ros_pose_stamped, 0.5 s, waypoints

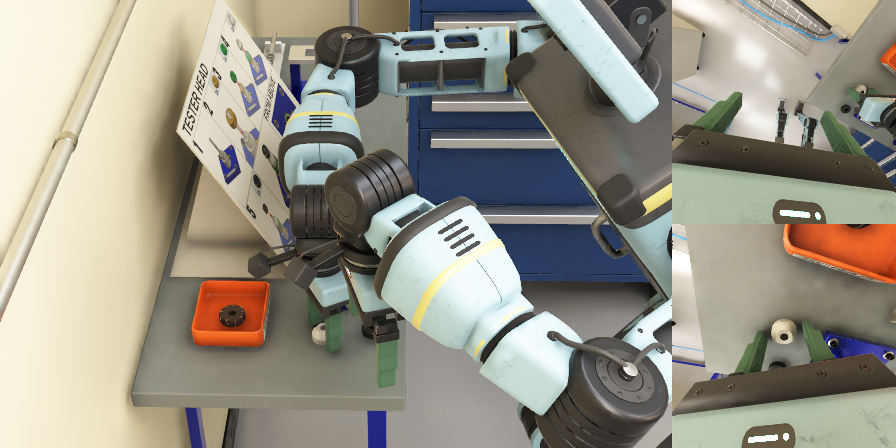R 514 -47 16, 0 0 -100, 19 -98 0, 51. L 508 190 211, 0 0 -100, 0 -100 0, 110. Base. Camera 743 1085 1091, -17 -77 -61, -97 24 -3
right_pose: {position: {x: 0.5136, y: -0.0467, z: 0.0157}, orientation: {x: 0.996, y: 0.093, z: 0.000, w: 0.002}}
right_gripper: {position: 0.0507}
left_pose: {position: {x: 0.5075, y: 0.1900, z: 0.2111}, orientation: {x: 1.000, y: 0.000, z: 0.000, w: 0.000}}
left_gripper: {position: 0.1100}
base: {forward: 0.0000, left: 0.0000, turn_left: 0.000}

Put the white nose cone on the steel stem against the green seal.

right_pose: {position: {x: 0.5137, y: -0.0468, z: 0.0158}, orientation: {x: 0.996, y: 0.093, z: 0.000, w: 0.001}}
right_gripper: {position: 0.0220}
left_pose: {position: {x: 0.5075, y: 0.1899, z: 0.2111}, orientation: {x: 1.000, y: 0.000, z: 0.000, w: 0.000}}
base: {forward: 0.0001, left: 0.0000, turn_left: 0.000}
